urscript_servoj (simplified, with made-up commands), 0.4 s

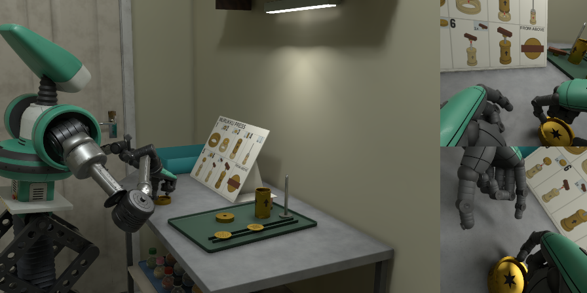R joints 31 47 -41 134 -148 80 -144, 412 -99 866, 0 0 -100, 91 41 0, 32, tips 16 15 108, 16 79 109, 6 45 64, -10 43 57, -22 42 51. L joints 26 40 -37 124 50 -51 55, 432 -12 899, -14 -71 -69, -98 20 -1, 53, tips 15 0 124, 15 -93 125, 6 -44 74, -10 -40 66, -21 -39 60. Torso joints 238. Base. Camera -367 -1594 1424, 56 80 -21, 82 -57 0
right: servoj([0.5328, 0.8163, -0.7119, 2.3419, -2.5798, 1.3882, -2.5203])
right: rq_move(171)
right: set_thumb([0.016, 0.015, 0.108])
right: set_index([0.016, 0.079, 0.109])
right: set_middle([0.006, 0.045, 0.064])
right: set_ring([-0.010, 0.043, 0.057])
right: set_little([-0.022, 0.042, 0.051])
left: servoj([0.4579, 0.6967, -0.6530, 2.1629, 0.8691, -0.8934, 0.9638])
left: rq_move(114)
left: set_thumb([0.015, 0.000, 0.124])
left: set_index([0.015, -0.093, 0.125])
left: set_middle([0.006, -0.044, 0.074])
left: set_ring([-0.010, -0.040, 0.066])
left: set_little([-0.021, -0.039, 0.060])
set_torso([0.238])
set_base([0.000, 0.000, 0.0000])

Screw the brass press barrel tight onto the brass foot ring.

right: servoj([0.5585, 0.8141, -0.7002, 2.3546, -2.5519, 1.4192, -2.5177])
right: rq_move(169)
right: set_middle([0.006, 0.043, 0.074])
right: set_ring([-0.009, 0.040, 0.064])
right: set_little([-0.021, 0.039, 0.058])
left: set_index([0.015, -0.094, 0.125])
set_base([0.000, 0.000, 0.0001])
